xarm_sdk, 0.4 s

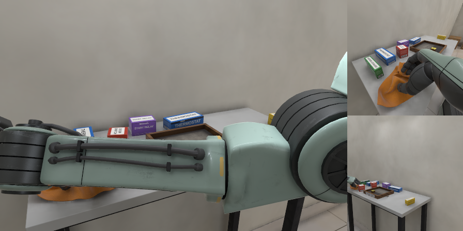R 658 233 23, 59 -3 -80, 10 -99 11, 38, tips 20 26 149, 31 82 150, 8 83 150, -13 48 80. Camera 186 427 339, 65 -67 -35, -71 -70 1
arm.set_servo_cartesian([657.7, 233.3, 23.1, 172.4, -35.7, 10.0])
arm.set_gripper_position(278)
arm.move_thumb(19.5, 25.8, 148.9)
arm.move_index(30.7, 82.0, 150.2)
arm.move_middle(8.0, 83.2, 149.9)
arm.move_ring(-13.2, 48.5, 79.8)

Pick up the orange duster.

arm.set_servo_cartesian([657.1, 233.7, 22.9, 170.6, -35.6, 9.8])
arm.set_gripper_position(165)
arm.move_thumb(19.5, 33.7, 148.9)
arm.move_index(30.8, 72.3, 150.2)
arm.move_middle(8.0, 75.1, 150.0)
arm.move_ring(-13.2, 48.4, 79.2)
